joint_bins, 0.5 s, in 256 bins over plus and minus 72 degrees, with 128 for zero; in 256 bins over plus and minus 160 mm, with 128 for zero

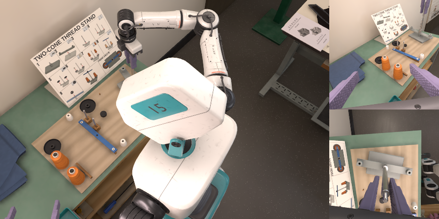R joints 109 53 -100 93 -78 95 150, 486 -304 252, 0 0 -100, -94 35 0, 25. L joints -14 52 57 119 -71 94 -33, 367 375 317, 56 -63 -54, -75 -67 1, 128. Torso joints 394. Base. Camera -78 318 1334, 25 -41 -88, -84 -54 1

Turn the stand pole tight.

124 128 133 128 126 130 23 51 128 128 128 128 128 128 128 255 129 128 128 128
